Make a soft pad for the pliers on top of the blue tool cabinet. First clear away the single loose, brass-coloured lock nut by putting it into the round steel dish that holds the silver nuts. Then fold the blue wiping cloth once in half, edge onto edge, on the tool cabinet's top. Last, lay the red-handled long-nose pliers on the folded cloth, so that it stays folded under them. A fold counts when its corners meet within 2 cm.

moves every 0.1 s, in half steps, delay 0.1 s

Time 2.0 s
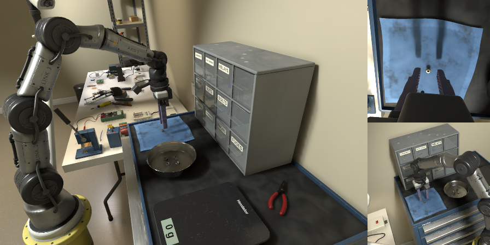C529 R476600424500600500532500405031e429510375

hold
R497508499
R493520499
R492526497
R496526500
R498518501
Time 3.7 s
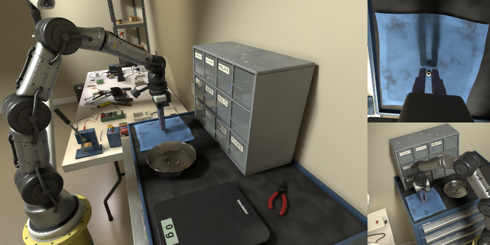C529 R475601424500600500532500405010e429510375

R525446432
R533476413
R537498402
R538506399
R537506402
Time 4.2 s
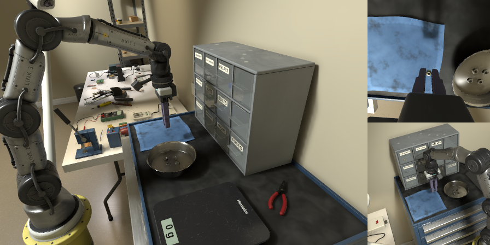C529 R482591405500600500532501405010e426506364

R536506405
R528504422
R520502446
R514502469
hold
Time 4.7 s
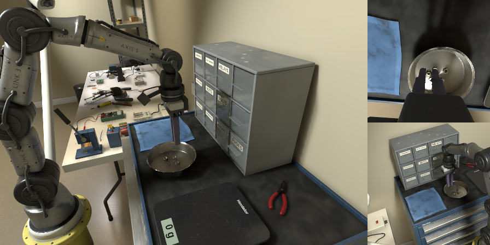C529 R490592382500600500532500405010e426505357

R501500497
hold
hold
R507508496
R518522487
R523532482
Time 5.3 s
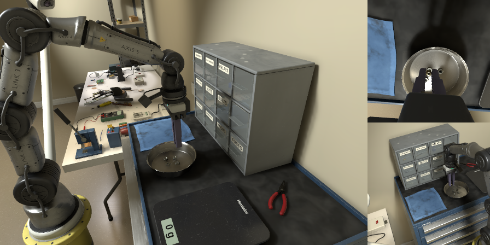C529 R491593380500600500532500405010e427506356

R522536485
R513536491
R505532496
R499522498
R500510500
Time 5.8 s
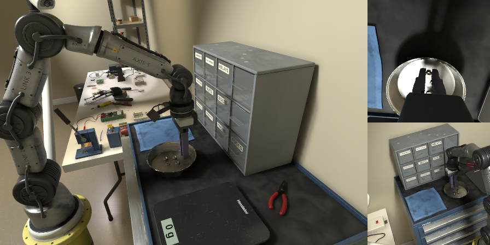C529 R496602377500600500532500405010e433508357

hold
hold
R500498500500500500510
R500496500500500500509
R500492500500500500509
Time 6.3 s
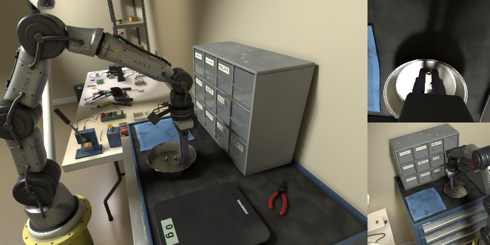C529 R496603377500600500532500405011e433508357

R500476500
R497458504500500500504
R488448521
R477450540500500500504
R465472560
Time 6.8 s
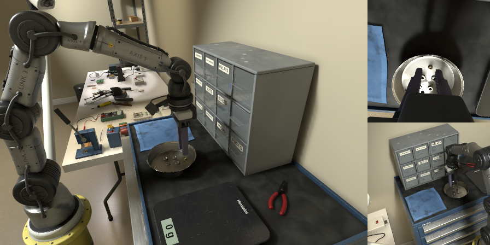C529 R495595379500600500532500405024e430507357

R457496572500502500503
R456508573
R461510566
R471508550
R481504534
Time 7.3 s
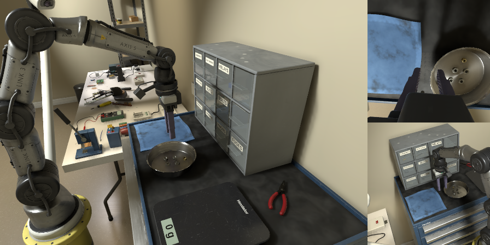C529 R484593397501600499531499405031e425506361

R490502516
hold
hold
R500500500
R500504500
R500524500
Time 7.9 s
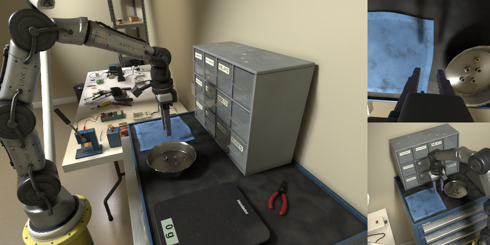C529 R481593401500600500531500405031e425506362

R500544500
R501548502
R499544503
R498536501
R500530500
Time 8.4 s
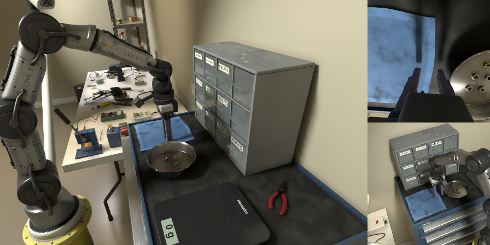C529 R481603401500600500531500405031e428508364

R499518503
R499506507500500500492
R497504508
R495504509500500500490
R495504509
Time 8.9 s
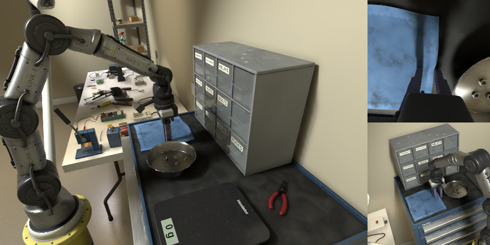C529 R481607402500600500531500405023e429509366

R496504506498500501493
R496504506498500501493
R498504505
R497504504
R498504501
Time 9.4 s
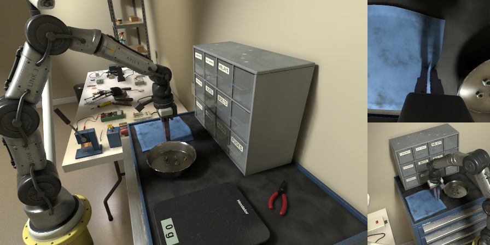C529 R481607404500600500531500405005e429509367

hold
hold
R495482509497500499500
R492460520493500499500
R491446531488500497500
R489446537484500494500
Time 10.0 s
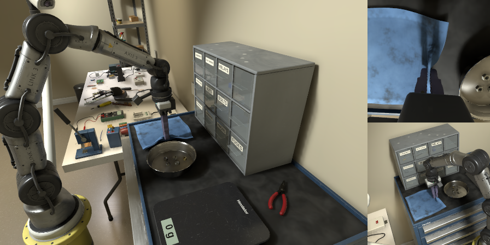C529 R479601407501600496531496405005e428508367

R485450543478500491500
R483458548471500492500
R483470553467500492500
R483482555466500490500
R481498556468500489500
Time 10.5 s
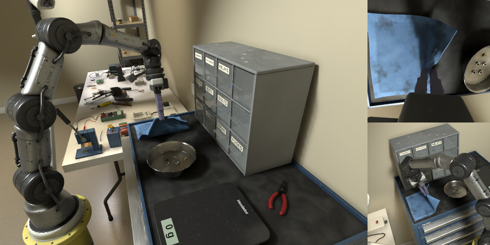C529 R475590420509595471530470409005e428511379

R481510556471500490500
R483522555473500491500
R483532553476500492500
R483542553484500494500
R484546550492500497500
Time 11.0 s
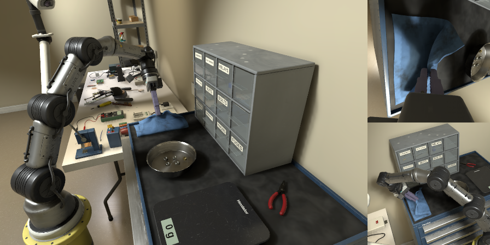C529 R470595435517584448526445420005e429524402

R488540539
R491530527498500501500
R495516513
hold
hold
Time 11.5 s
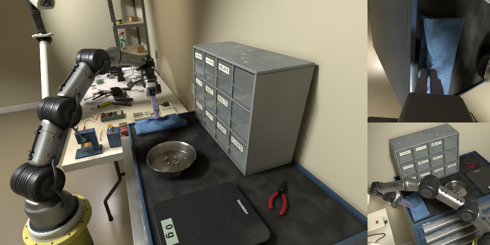C529 R468603443517582445525443422005e430534412

R500500500
hold
R500500500500500500514
R501498502
R500494504502500499514
R495478513511500504500
R491460518523500506512
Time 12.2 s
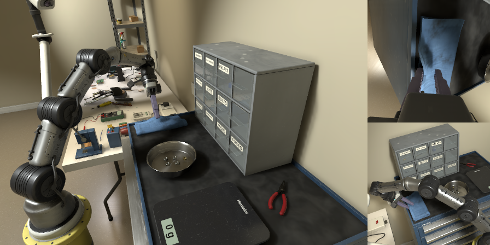C529 R468602444518582446525443422022e430533412

R493450504531500509500
R496446482535500512513
R499444465535500512500
R501442457535500512513
R500444455535500512500
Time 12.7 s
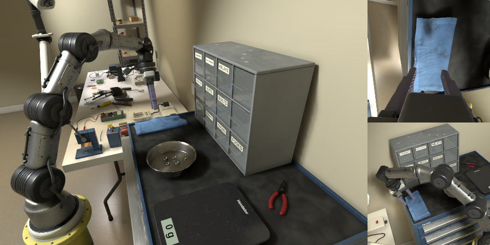C529 R466589442510595471529469409046e427519396

R501444457534500510507
R500454464527500509500
R501466475520500508500
R500482487511500504500
hold
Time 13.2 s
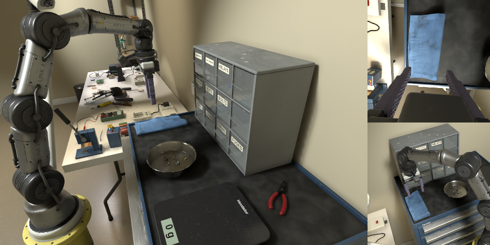C529 R466576432500600498531498405066e423507374

hold
R500500500
R503500496500498500500
R513502476500494500500
R523506451500490500500
R534508428500486500500
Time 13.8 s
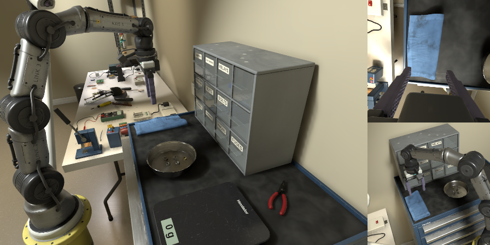C529 R468576429500600500533500405066e422507372

R544510412500482500500
R547510406500480500500
R548510403497480499500
R548510403497480499500
R546512404498480501500
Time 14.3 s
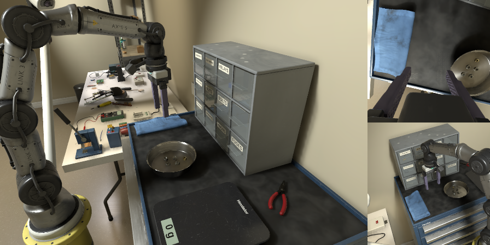C529 R479578406500600500548500412066e422504362

R546510404500480500500
R548510403499480498500
R548510403499480498500
R548512403497480499500
R548512403497480499500
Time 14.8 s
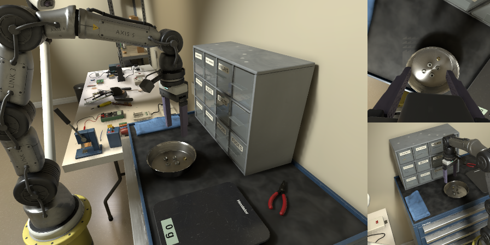C529 R492581379500600501563501423066e425505355

R546510404497480499500
R546510404499480498500
R551510404500478500500
R558514409498478501500
R565518419497478499500
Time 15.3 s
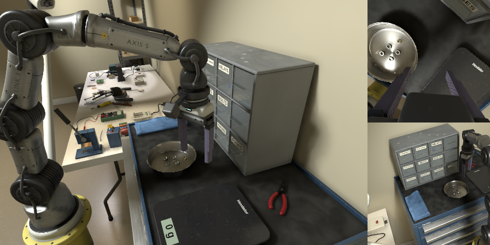C529 R505584353500600501577501436066e434507349

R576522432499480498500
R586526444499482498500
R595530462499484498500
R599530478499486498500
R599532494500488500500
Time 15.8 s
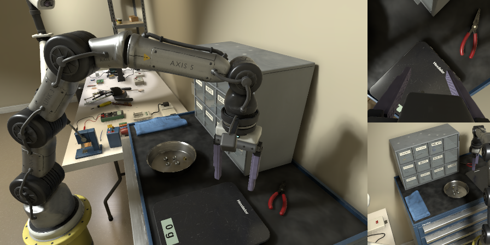C529 R527590335500600500587500451066e455518342

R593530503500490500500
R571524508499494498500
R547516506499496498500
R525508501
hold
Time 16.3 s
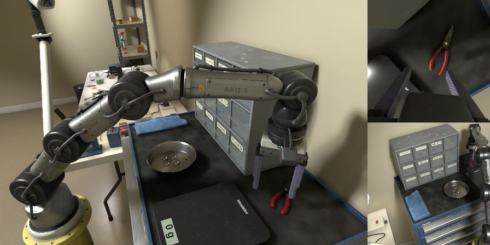C529 R548597335500600500591500459066e476536341

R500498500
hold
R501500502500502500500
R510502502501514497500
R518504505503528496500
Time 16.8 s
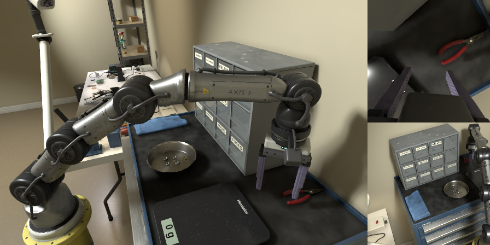C529 R549597335500600500591500458066e477537341

R521506506503534496500
R520508504503536496500
R520506504503536496500
R520508504503534496500
R521506506505534496500
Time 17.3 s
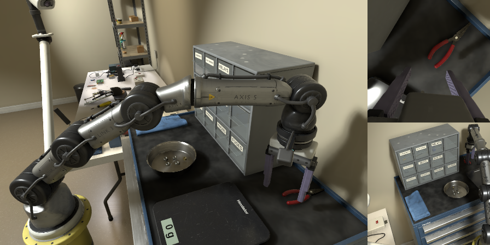C529 R554599337503600502574499433066e480542341

R519506506505536496500
R521506506503536496500
R521508506503534496500
R520506504503534496500
R518506505503534496500
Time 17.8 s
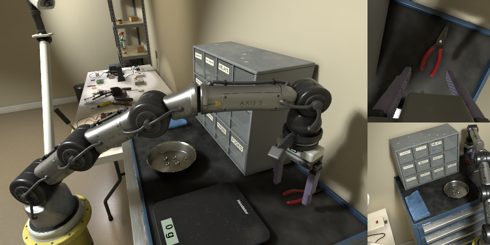C529 R560601338508600503548499412066e483546341

R515512504503532496500
R514514502503526496500
R510522502501514497500
R505528502
R503518501
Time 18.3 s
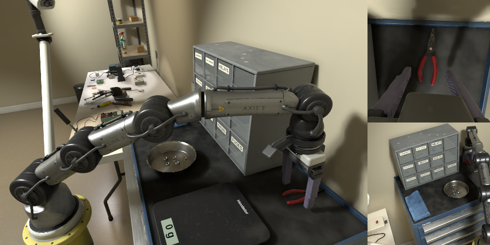C529 R564604339512599503524500403066e484549342

R500506500500500500500
R500500500
hold
hold
R500500500500500500460
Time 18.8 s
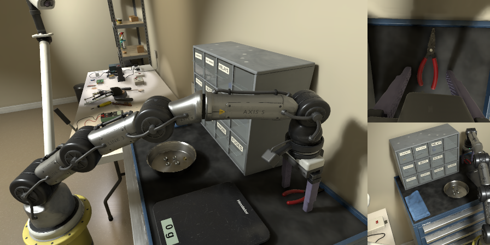C529 R564607339512599503524500403066e484549342

R500500500500500500460
R500500500500500500460
R500500500500500500460
R500500500500500500490
R500500500500500500490
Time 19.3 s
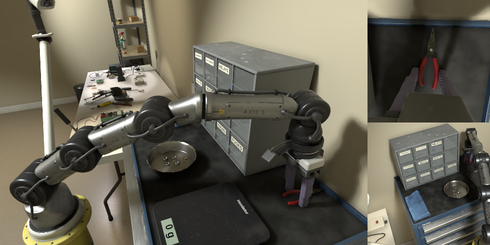C529 R564607339512599503524500403038e484549342

R498496501500500500490
R489478501
R478454500
R462440499
R445440496
R424452490
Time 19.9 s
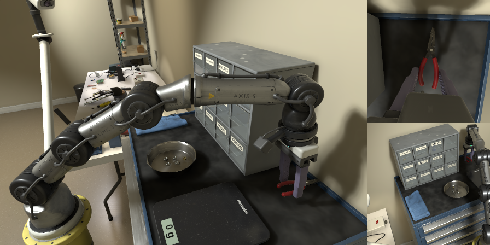C529 R558597339512599502524500403038e479541342

R406470486
R399482485500498500500
R398488483
R396490488
R396490497501498502500
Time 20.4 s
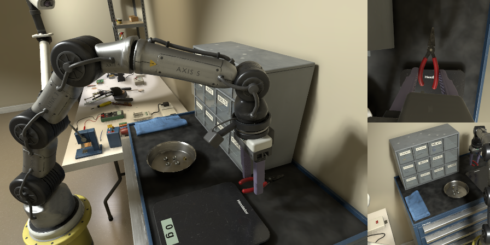C529 R532591335512599503525500403038e455518341

R401492515
R409494538
R421498561
R436500578500498500500
R447502588
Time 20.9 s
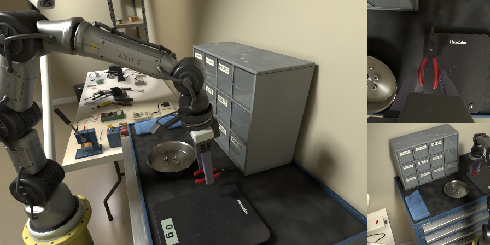C529 R507589345512599503526500403038e431507345

R453500594501498502500
R455502595
R457502594501498502500
R457502594
R455504595503498501500
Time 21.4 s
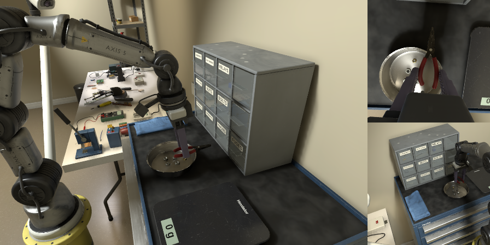C529 R495590370512599502527499404038e421505351

R455502595
R457502594502498499500
R457502594
R457502594501498502500
R457502594501498502500
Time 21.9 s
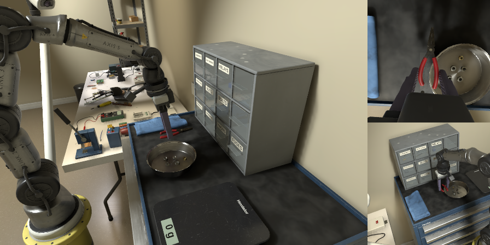C529 R482591396512599503529499404038e417504356

R456502597
R456502597
R457504594503498501500
R459502589
R463502583
